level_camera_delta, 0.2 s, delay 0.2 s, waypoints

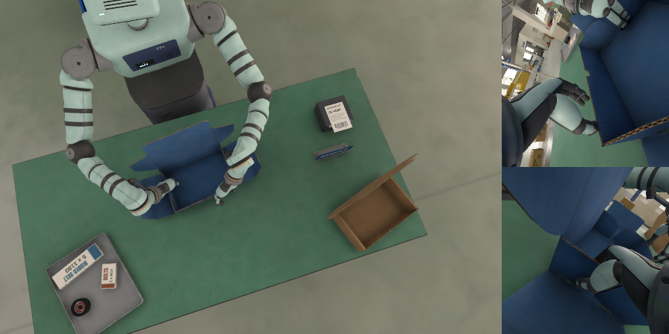R -314 1232 245, -12 96 24, 90 0 44, 0, tips 10 32 104, 14 41 105, 1 43 105. L -85 1183 190, 15 98 -15, 73 0 68, 44, tips 12 -11 104, 18 -67 105, 3 -68 106. Base. Camera 1259, 0 97 25, 100 0 0

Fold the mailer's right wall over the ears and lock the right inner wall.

R496504496519504513501t502520491i502489495m503490494 L498499503500500500499t502500500i500500500m500500500 B500500500
